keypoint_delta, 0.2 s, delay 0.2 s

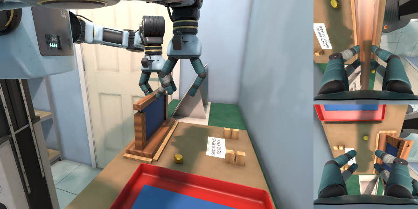R 69 92 439, 0 100 0, -94 0 33, 40, tips 18 -28 131, 19 28 131, -19 28 131, -19 -28 131. L -8 140 585, 1 100 -2, -94 2 33, 17, tips 19 16 132, 19 -17 131, -19 -17 131, -19 16 130. Base. Camera 328, 0 29 96, 100 1 0

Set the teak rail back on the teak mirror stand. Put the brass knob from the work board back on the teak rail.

R500500500504500499496500501t500500500i500500500m500500500r500500500 L500517500514499495485499504t500477490i499537477m500537477r499463473 B500500500
